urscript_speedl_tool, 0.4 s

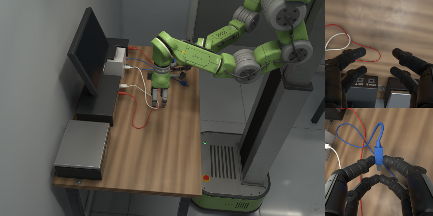R 116 993 1212, -38 78 50, 92 29 26, 7, tips 19 -11 147, 18 12 147, -18 6 145, -18 -5 146. L 36 919 910, -3 100 -3, 4 -3 -100, 43, tips 18 29 147, 18 -29 147, -18 -29 146, -18 29 146. Base. Camera 1086, 4 73 68, 100 -6 0

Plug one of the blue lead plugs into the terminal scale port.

speedl(in_tool([0.098, -0.038, 0.057, 0.63, 0.52, 1.04]), a=5) # right
rq_move(255) # right
set_thumb([0.000, 0.000, 0.000]) # right
set_index([0.000, 0.000, 0.000]) # right
set_middle([0.000, 0.000, 0.000]) # right
set_ring([0.000, 0.000, 0.000]) # right
speedl(in_tool([0.055, -0.260, -0.039, -0.07, -0.10, -0.42]), a=5) # left
rq_move(169) # left
set_thumb([0.000, 0.000, 0.000]) # left
set_index([0.000, 0.000, 0.000]) # left
set_middle([0.000, 0.000, 0.000]) # left
set_ring([0.000, 0.000, 0.000]) # left
set_base([0.000, 0.000, 0.000])
